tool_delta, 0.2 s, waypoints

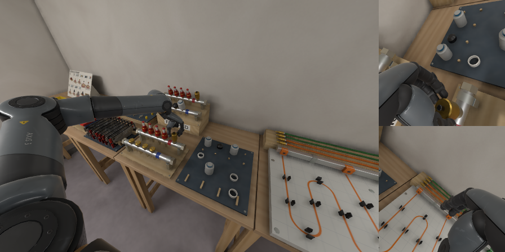R 470 171 101, 0 100 -1, 37 1 93, 96, tips 17 -13 122, 29 106 123, 6 107 125, -18 107 121. L -82 438 538, -18 98 -11, -85 -21 -49, 35, tips 17 -21 123, 26 -72 125, 6 -73 125, -13 -40 67. Base. Head 22 36. Camera 575, 0 58 81, 100 0 0

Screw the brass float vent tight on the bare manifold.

R500501500499500500500 L500499500501504480499t500500500i500500500m500500500r500500500 B500500500
